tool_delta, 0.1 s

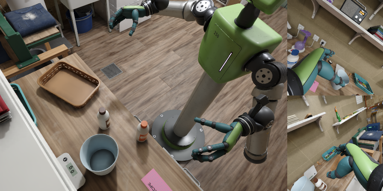R -46 531 686, -36 44 -82, -93 -13 34, 77, tips 15 0 124, 21 92 126, 4 93 125, -12 93 122, -28 96 106. L 217 535 216, -94 27 19, 23 13 96, 96, tips 15 12 123, 21 -106 124, 4 -106 125, -13 -107 122, -28 -104 102. Camera 913, 8 83 55, 100 -10 0

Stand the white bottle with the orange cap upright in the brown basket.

R503466542504493499485t500510501i500496500m500497500r500494500l501494503 L500500500500500500500
